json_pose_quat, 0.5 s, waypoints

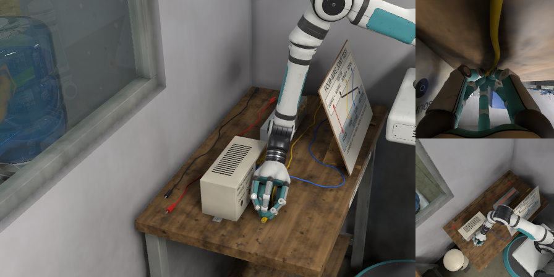R 448 356 20, -6 72 -69, -73 43 52, 5, tips 0 -12 146, 13 4 146, 3 8 143, -8 7 144, -4 -3 142. Base. Camera -12 1611 1069, 38 -77 -51, -91 -42 -5
{"arm": {"position": [0.448, 0.356, 0.020], "rotation": [0.130, -0.380, 0.837, 0.371], "gripper": 0.005, "thumb": [0.000, -0.012, 0.146], "index": [0.013, 0.004, 0.146], "middle": [0.003, 0.008, 0.143], "ring": [-0.008, 0.007, 0.144], "little": [-0.004, -0.003, 0.142]}, "base": [0.000, 0.000, 0.000]}

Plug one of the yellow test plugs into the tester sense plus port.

{"arm": {"position": [0.447, 0.355, 0.034], "rotation": [0.129, -0.380, 0.838, 0.370], "thumb": [0.000, 0.005, 0.134], "index": [-0.013, 0.004, 0.128], "middle": [-0.007, -0.009, 0.129], "ring": [0.007, -0.010, 0.129], "little": [0.012, 0.004, 0.129]}, "base": [0.001, 0.000, -0.001]}
